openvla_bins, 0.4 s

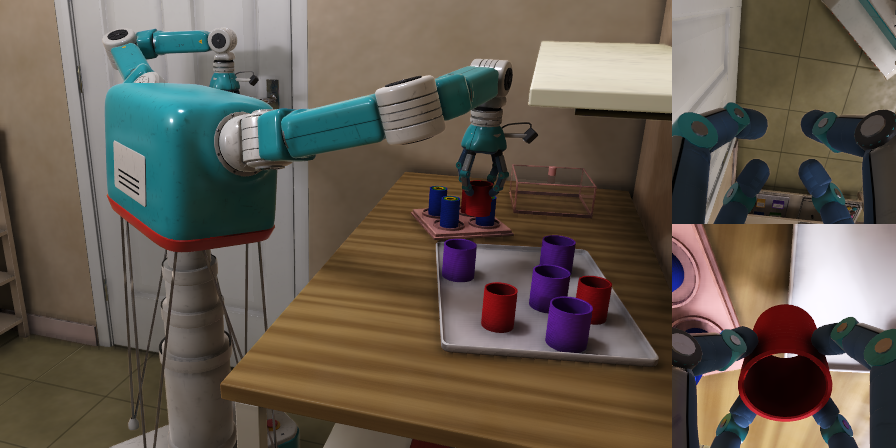R 286 -73 1251, -1 94 33, -75 21 -62, 45, tips 0 -29 123, 30 0 122, 0 30 123, -29 0 123. L -321 -314 1833, -1 94 33, 59 27 -76, 31, tips 0 23 123, 22 0 123, 0 -22 123, -22 0 123. Base. Camera 474, 1 -94 -33

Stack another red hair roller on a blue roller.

108 96 188 128 128 128 60 128 131 128 124 128 127 128 124 127 132 128 127 128 128 128 128 128 128 64 128 128 128 128 128 128 128 128 128 128 128 128 128 128 128
